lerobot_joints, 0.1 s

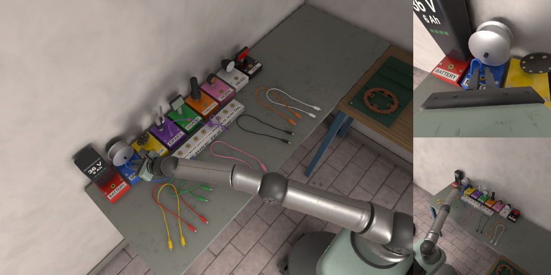R joints -23 79 8 27 -14 14 7, 886 386 76, 79 36 -50, 42 -91 0, 12. Torso joints 514. Camera 277 479 1117, 39 -32 -86, -72 -69 -7
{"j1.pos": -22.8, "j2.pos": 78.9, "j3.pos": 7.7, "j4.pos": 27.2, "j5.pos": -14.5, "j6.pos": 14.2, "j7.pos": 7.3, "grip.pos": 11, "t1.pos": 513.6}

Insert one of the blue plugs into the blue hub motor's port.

{"j1.pos": -23.0, "j2.pos": 79.8, "j3.pos": 7.3, "j4.pos": 27.0, "j5.pos": -14.5, "j6.pos": 13.5, "j7.pos": 7.6, "grip.pos": 0, "t1.pos": 513.6}
